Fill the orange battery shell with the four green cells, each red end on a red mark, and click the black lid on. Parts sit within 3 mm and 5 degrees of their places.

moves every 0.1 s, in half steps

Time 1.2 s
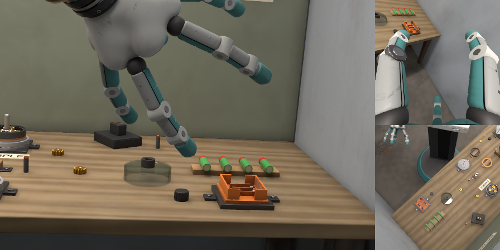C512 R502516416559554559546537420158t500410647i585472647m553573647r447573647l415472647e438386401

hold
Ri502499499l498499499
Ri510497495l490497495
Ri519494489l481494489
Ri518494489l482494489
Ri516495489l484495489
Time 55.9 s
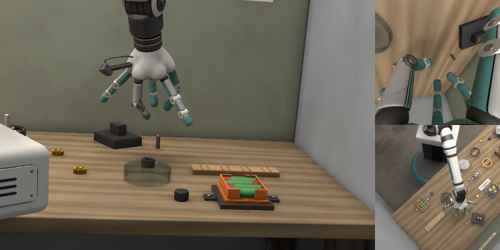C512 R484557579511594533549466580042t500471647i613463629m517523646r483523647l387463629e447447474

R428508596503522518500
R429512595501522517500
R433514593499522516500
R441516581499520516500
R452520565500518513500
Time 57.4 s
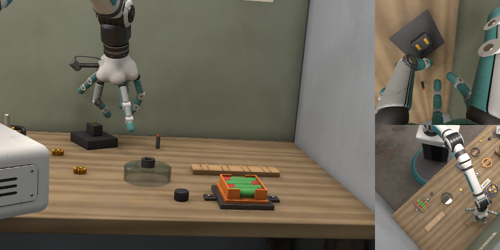C512 R459566611503594533577476560042t500471647i613463629m517523646r483523647l387463629e441473495

R454486473509506498500
R439494466501506502500
R446504473494504502500
R468508484490504503500
R487506493491502502500
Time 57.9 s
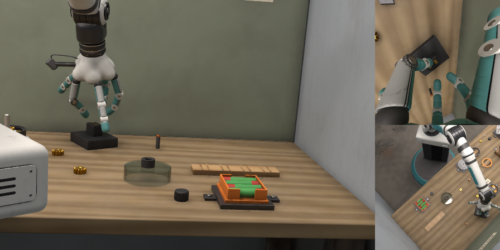C512 R447566605504595531579479557042t500471647i613463629m517523646r483523647l387463629e435465492

R496500495
hold
hold
hold
hold
R500514497
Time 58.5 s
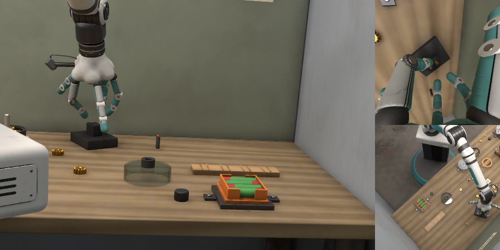C512 R447566605504595530579479557042t500471647i613463629m517523646r483523647l387463629e435466492

R500528497
R500534497
R500532497
R500528497
R500520497t500502500m499499500r502498500
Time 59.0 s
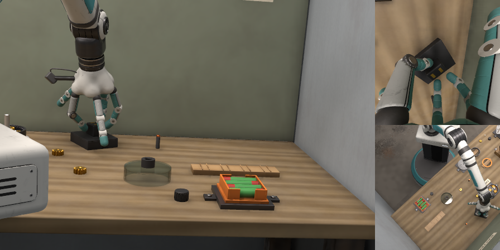C512 R447575605504595530579479557042t500471647i613463629m517523646r483523647l387463629e435470495

R500512497t500505500m497496500r504495500
Rt500505500
Rt500505500m497496500r504495499
R499498498t500505500m497496500r504495499
Rt500505500m497496500r503495500
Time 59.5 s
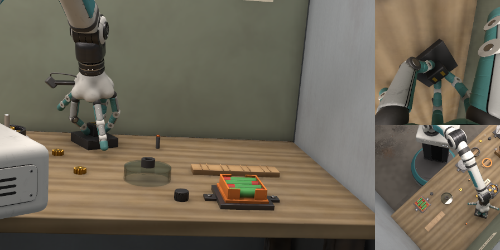C512 R447577605504595530579479557029t500478647i613463629m513519647r487518647l387463629e435471495

Rt500505498m498496498r502496498
Rt500515491i496502504m492488492r508488492l503501502
Rt500525483i494502505m487481486r513481485l506502505
Rt500528481i494502505m486479485r514479484l506502505
Ri494502505l506502505
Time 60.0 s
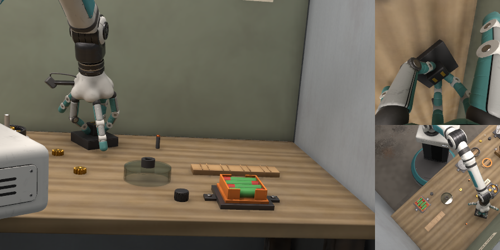C512 R447577605504595530579479557024t500480646i607465634m511517645r490516646l392465633e435471495

Ri494502505l506502505
Ri494502505l506502505
Ri494502504r512479485l506502504
Ri495502504l506502504
R500494497i496501503m488479486l506502504
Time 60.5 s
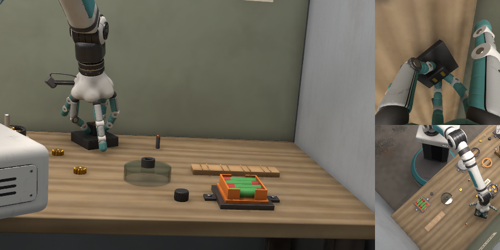C512 R447577605504595530579479557024t500480646i600468640m511517645r490516646l400468640e435471495

R500476497i497501502l506502504
R502454493i501500499
R517434479501504502500l502500501
R537426459503510500500i499500500
R562434437506514501500
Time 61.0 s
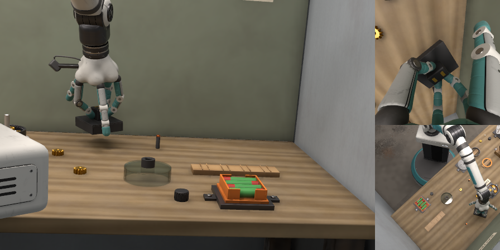C512 R450567603504595531581479555023t500480646i599468641m511517645r490516645l407470644e436461489

R579452419506514501500i496501502r511478486
R589468409503514500500i496501502l501501500
R592478406502514499500i496501502m489479486
R592484406500516497500i496501502r511478485l501501500
R590488407499514496500i496501502l503501501
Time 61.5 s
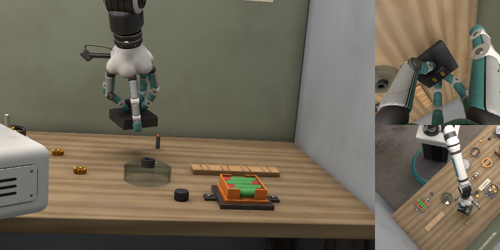C512 R472557580508594534587477543023t500480646i593470643m511517645r490516646l408470644e444444472

R590492407499514496500
R592496406498514497500
R592498406496514498500
R593500408494514499500
R593504408496514501500
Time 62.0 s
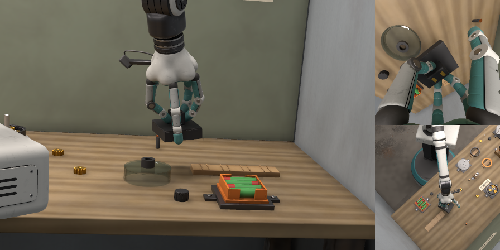C512 R497556554515594531592475532023t500480646i590471645m511517645r490516646l410471645e450438460

R593506408495514504500
R592508406495514504500
R591512409496514505500
R582516416496514508500
R571520428497512510500m490479486r510477485
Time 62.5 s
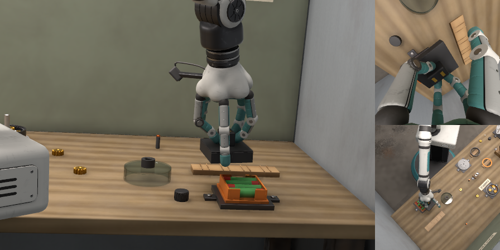C512 R524559527513596525596482519023t500480646i590471645m511517645r490516646l410471645e460437452

R548524451498510507500
R526524472500508503500
R509516488
hold
hold
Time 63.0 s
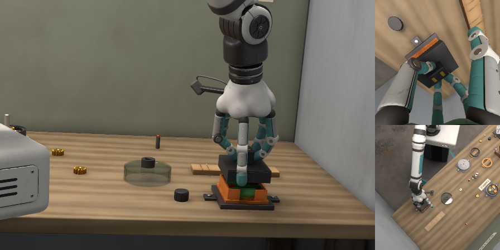C512 R531565520511596524598485513023t500480646i590471645m511517645r489516646l410471645e465440452

Rt500527481m491479487
R502498499
R502506499
R500514497499502498500
R500514497
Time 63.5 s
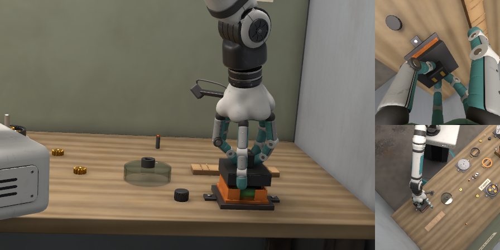C512 R531567520512596523598484513023t500480646i590471645m511516645r489515646l410471645e466440452

R500512497
R500510497
R500510497
R499510498
R499512498m491479487r509477485
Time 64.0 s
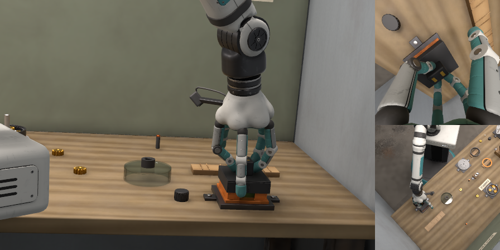C512 R531570520512596523598484513023t500480646i590471645m511516645r489515645l410471645e467442454

R500514497
R500512497
R499510496
R499510496
R499514496
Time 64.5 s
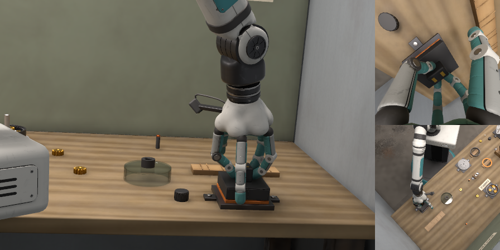C512 R531573520513596524598484513023t500480646i590471645m511516645r489515645l410471645e468443455

R499520496
R498524494m492479488r508477486
R498524494m487481487r514481486
hold
hold
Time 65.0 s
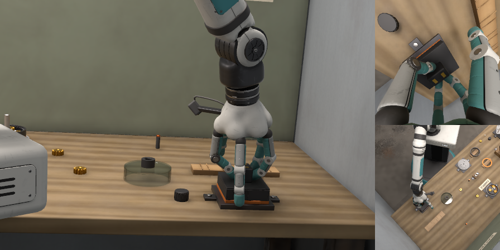C512 R531574520513596524598484512022t500481644i590471645m509518645r492517645l410471645e469444455

hold
R500512497t500525484
R502504499
R502498499
R502496499
R502494499
hold
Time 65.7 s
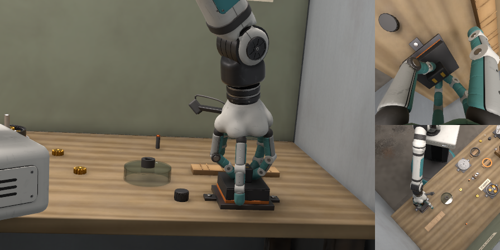C512 R531574520512597523598485513022t500481645i590471645m509517645r491516645l410471645e468444455

R502494499
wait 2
R502496496t500514492m494490494r507489493
R501498494t500501500m500499500r501500500
Rt500499500m500501500r500501500
Rr499500500
R499496496t500500499m500500499r499500499
R499492496t500500499m501500499r499500499
